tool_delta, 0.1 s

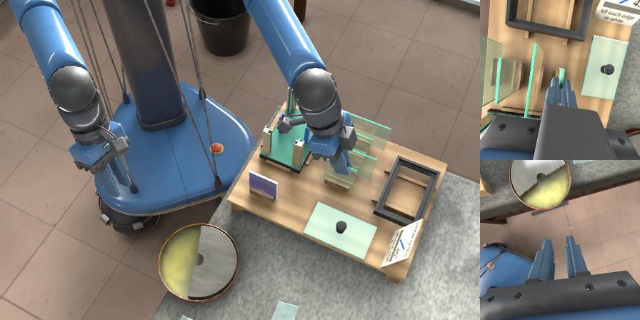R -264 911 501, 17 93 -33, -55 -19 -81, 22. L 184 964 566, 33 93 -17, -46 0 -89, 5. Base. Camera 1091, -3 85 52, 100 3 0

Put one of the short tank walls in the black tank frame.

R500500500 L500500499500500500495 B500500500
